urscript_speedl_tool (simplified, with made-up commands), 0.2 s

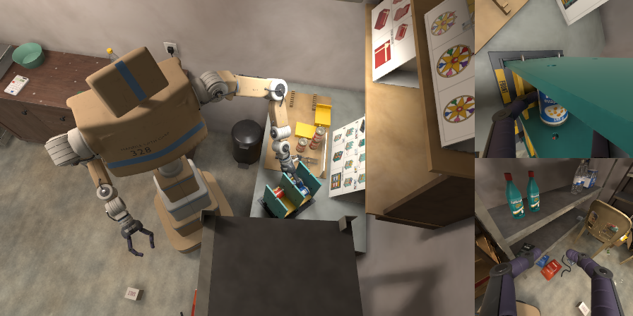R -422 1316 186, 50 52 -69, -79 -6 -62, 40, tips 0 -29 146, 0 28 147. L 270 1371 514, 34 79 -51, 46 -61 -64, 44, tips 0 29 146, 0 -32 146. Base. Camera 2306, -1 90 44, 100 1 0

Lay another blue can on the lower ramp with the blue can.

right: speedl(in_tool([0.000, 0.000, 0.000, 0.00, 0.00, 0.00]), a=5)
right: rq_move(174)
right: set_thumb([0.000, 0.000, 0.000])
right: set_index([0.000, 0.000, 0.000])
left: speedl(in_tool([-0.001, 0.024, 0.041, -0.22, -0.01, 0.00]), a=5)
left: rq_move(195)
left: set_thumb([0.000, 0.000, 0.000])
left: set_index([0.000, 0.000, 0.000])
set_base([0.000, 0.000, 0.00])
